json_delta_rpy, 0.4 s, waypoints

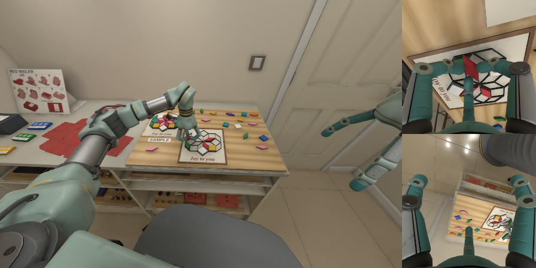R 362 -256 298, 0 0 -100, 0 100 0, 142, tips 0 -82 147, 71 41 147, -71 41 147. L 549 215 50, 0 0 -100, 87 50 0, 22, tips 0 22 133, 14 -8 132, -15 -9 133. Base. Camera 106 22 524, 70 20 -68, 27 -96 0

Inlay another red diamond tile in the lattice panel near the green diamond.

{"right": {"position": {"x": -0.2, "y": -0.1, "z": 0.0}}, "left": {"position": {"x": 3.4, "y": -45.0, "z": -13.6}, "rotation": {"roll": -0.3, "pitch": 0.1, "yaw": 5.9}, "grip": 0.05, "thumb": {"thumb_x": 0.0, "thumb_y": -2.9, "thumb_z": -1.3}, "index": {"index_x": -1.3, "index_y": 2.3, "index_z": -1.2}, "middle": {"middle_x": 1.6, "middle_y": 2.7, "middle_z": -1.3}}}
